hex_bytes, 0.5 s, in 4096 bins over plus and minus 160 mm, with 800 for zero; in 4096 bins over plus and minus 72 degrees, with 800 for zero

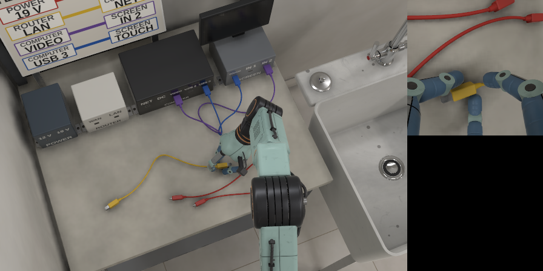R 63 1434 466, -42 87 -26, -82 -25 51, 27, tips 0 -24 146, 17 10 146, -18 10 146. Base. Camera 1454, 1 93 36, 100 -1 0

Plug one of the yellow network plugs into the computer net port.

88684B6FD800800800EA68008248057FB8008118087F580F800800800
